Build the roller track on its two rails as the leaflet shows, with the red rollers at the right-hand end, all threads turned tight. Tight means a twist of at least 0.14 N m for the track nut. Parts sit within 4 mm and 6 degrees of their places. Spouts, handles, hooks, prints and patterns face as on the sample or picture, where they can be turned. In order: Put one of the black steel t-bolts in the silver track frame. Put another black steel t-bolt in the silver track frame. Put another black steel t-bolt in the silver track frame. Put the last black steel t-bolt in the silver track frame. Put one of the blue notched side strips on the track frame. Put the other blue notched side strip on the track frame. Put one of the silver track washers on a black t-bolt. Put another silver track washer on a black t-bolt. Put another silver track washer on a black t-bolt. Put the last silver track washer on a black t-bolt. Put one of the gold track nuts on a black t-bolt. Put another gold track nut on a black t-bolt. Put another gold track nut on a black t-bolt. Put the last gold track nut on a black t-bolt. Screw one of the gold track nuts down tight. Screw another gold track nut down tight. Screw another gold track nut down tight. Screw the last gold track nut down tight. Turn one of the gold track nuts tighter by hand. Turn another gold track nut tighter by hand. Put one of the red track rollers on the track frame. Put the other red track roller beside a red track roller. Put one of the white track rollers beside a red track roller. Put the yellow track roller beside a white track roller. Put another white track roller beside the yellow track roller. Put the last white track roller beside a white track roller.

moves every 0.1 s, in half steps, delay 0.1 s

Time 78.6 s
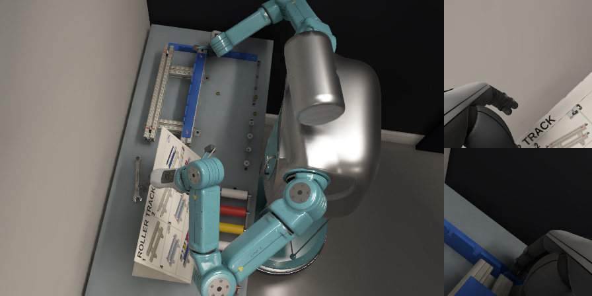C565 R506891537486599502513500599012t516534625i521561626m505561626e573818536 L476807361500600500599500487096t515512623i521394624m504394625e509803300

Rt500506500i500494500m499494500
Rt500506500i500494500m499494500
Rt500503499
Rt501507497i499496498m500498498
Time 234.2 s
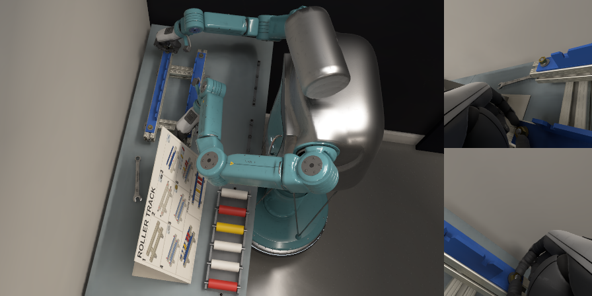C565 R464878526501600499404501527000t518535606i519557608m506544567e557845530 L485878438500600501572500569008t518470606i518436608m507457573e509821384

R500500497503568500500t501507497 L501496501499438501500
Rt501506497i501494496m500501498 L500498500500478503500
R499500499
Ri501494497m500501499
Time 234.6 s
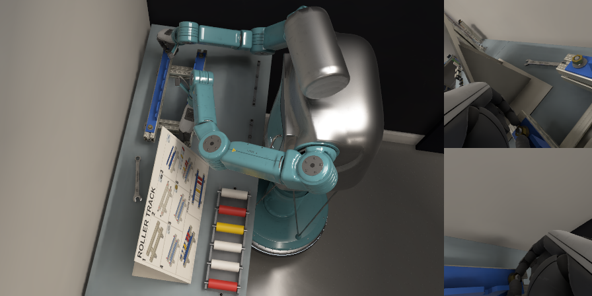C565 R464878526500600500430500571001t518535606i519557608m506544563e551850519 L486878438500600500530500595008t518470606i518436608m507457574e511817394

R499500499499500499500t501504499i501496498 L500502500500498500500t500497500i500504500
R500500500499504499500t500501500i500499500 L500502500499490499500t500495500i501505500e500492508
R500500500500506500500t500499500i500501500m500499501 L500500500499484499500i501505500
R500502500500500500500t500499500 L499500501500492500500t500497500i501504500
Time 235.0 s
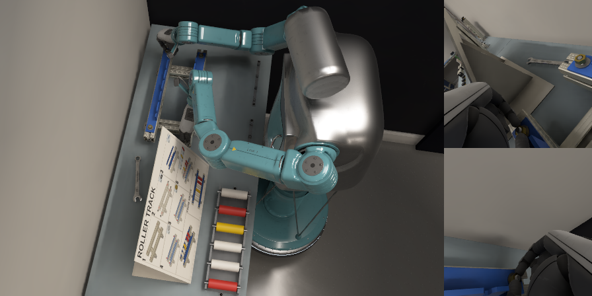C565 R464878526500600500431500572002t518534606i519558608m506545563e551850519 L486878438500600500527500596005t518468606i518439608m507457574e511816395

R499502499500482500500t500498499i500502499 L500500500501514499500t500501499i500502499
R497502500501442499500t500497500i500502500 L499500499501560499500t501495496i501507495m500500498
R497502500501404499500t500496501i499503500 L497502497500598500500t501489493i502512492m500500497e478506433
R499500501500388500500t500497500i499503500 L497502497500614500500t501487494m500500497e483522413
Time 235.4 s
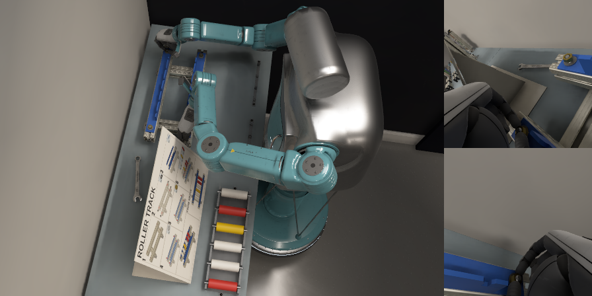C565 R463879526501600500414500551006t518531606i519560608m506544564e553849522 L485878438501600500550500587002t518467606i518443607m507457573e509815393

R499500499497386500500t500499500i499503500 L496500499500616500500t501487494i502513494m500500497
R497500497497386500500t500501500i500502500m500500504 L496500499500616500500i502512494m500500497e478488406
R497498500499388501500m500500506 L496502502500614500500t501489495i500511494m500500497
R499498501499390501500m500500506e448460515 L496502502500612500500t502490495i498509494m500500497
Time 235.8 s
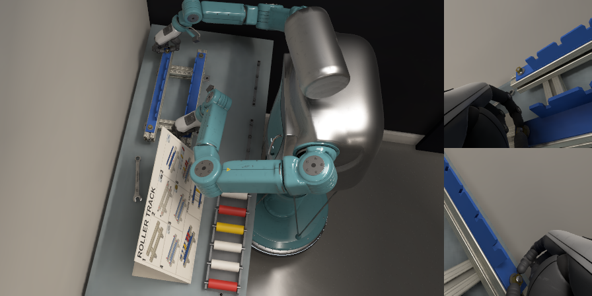C565 R463879525501600501404501470009t518530606i518563608m506544566e557839538 L485878438500600499598500519001t517466606i520443608m507457569e505816374

R497498500497390500500m500500506 L497502500501612499500t502492496i502508495m500500497
R496500496499388499500 L497502500501614499500t502493496m500500497e490448423
R497500497500392500500m500500503 L497502503501610499500t501494497i501507496m500500497
R500498497499428501500 L499502501501572499500
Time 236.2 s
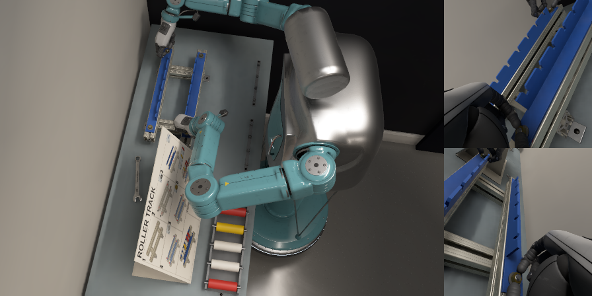C565 R462879525501600500456501410008t518530606i518564608m506544573e542830537 L484878438500600499580500440001t518466606i519443608m507457566e502807356

R501498499499470501500m500500501 L497500500501528499500m500499498
hold
hold
hold
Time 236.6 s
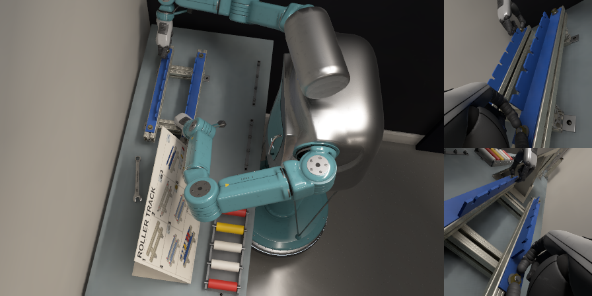C565 R463878525500600499477499403008t518530606i518564608m506543574e533825534 L484878438500600500565500424002t518466606i519443608m507456563e502802352

hold
Lm500499499
R499500501501496499500t500505500i500495500 L500502500500502500500t500497498i500504498
R500500500503486500500 L500502500500506500500t500499500i500501500m500501500
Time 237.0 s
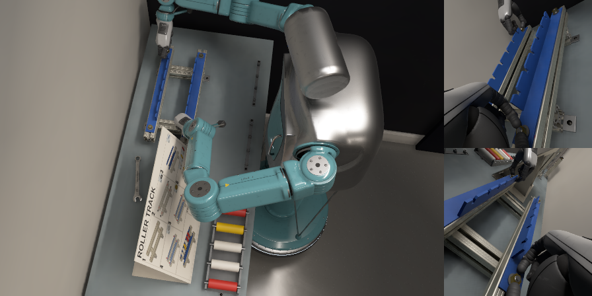C565 R463878525500600500477500403008t518530606i518564608m506543574e533825534 L484878438500600500565500424002t518466606i519443608m507455563e502802352

R500500500501486501500i501495500 Lt500501500i500499500m500501501
R500500500500496500500t500499500i500498500 L500502500500496500500t500502500i500498500
R500500500500526500500t500503498i501495497m500500499 L500502500500470500500t500503501i500498500e503516508
R500502503500572500500t501510494i502489493m500500497 L501502499500430500500t500504501i500497500
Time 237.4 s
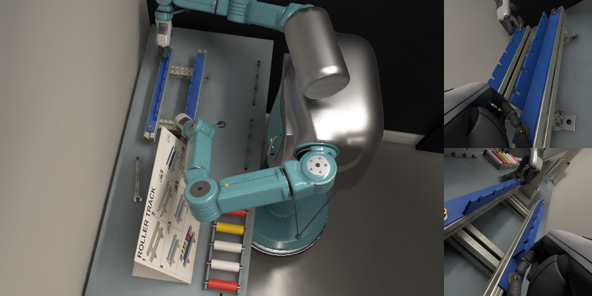C565 R462878525500600501481501402003t518533606i518559608m506543574e530824533 L484878438500600500566500425004t518468606i519441608m507456563e502802352

R503502506500604500500t502514492i503487492 L503500500500400500500t500503500i500497500e507554548
R503500506500614500500t502512493m500500497 L503498500499390501500i500497500m500500503
R501500501499614501500i503487493m500500497e582546505 L501498499499388501500t500499500i499498500m500501505e513548583
R503500500499612501500t501512494i502488494m500500497e563554476 L501498499499390501500t500499500m500500506
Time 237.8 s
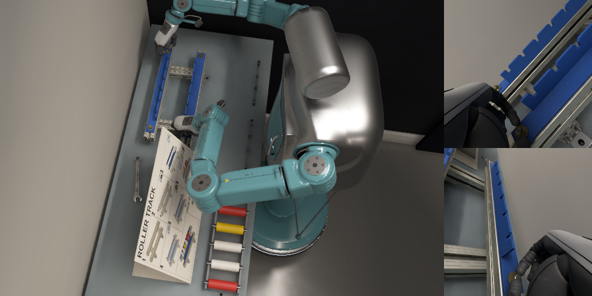C565 R463879526501600501420502440001t518535605i518558607m507544570e548832540 L485878438501600500599499486009t518471606i519437608m507456565e503811361

R503500500499614501500t501511495m500500497 L503500500499390501500m500500506
R501502501500616500500t501510495i502489494m500500497 L504500501499388501500m500500505
R501502501501618501500t501509495i502490494m500500497 L506500500499384501500m500500504e532524592
R504502501501620501500t501509496i502491495m500500497 L504502501499384499500e516480591
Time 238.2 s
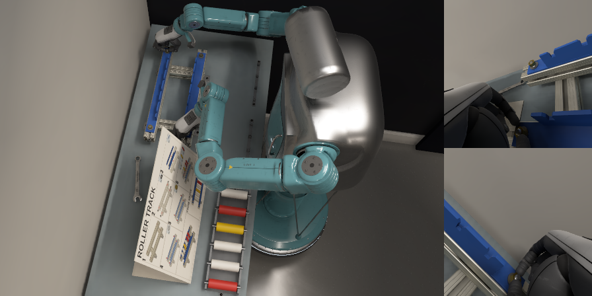C565 R463878526501600500402501518001t517535606i518558608m507544566e557843533 L485878438500600501578499563008t518470607i518437608m507457572e508821379

R503500500501608501500t501508496 L501500501500400500500e506460576
R500500500501564499500m500501498 L501496501499442501500
R500500500501522499500
R500500500i501492496m500501499 L500500500500498500500
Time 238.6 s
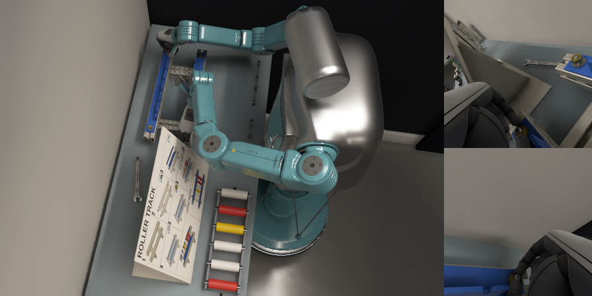C565 R464878526500600499430501571002t517534606i519558608m507544563e551850519 L486878438500600500530500595008t518470607i518437608m507456574e511817394

Rt501507497
Rt501505498i501495497 L500502500500498500500t499496500i500504500
R500500500500504500500t500501499i500499499 L500500500500492500500t500495500i501505500e500494506
R500500500500506500500t500499500i500501500 L499500501500490500500i501505500e499490507
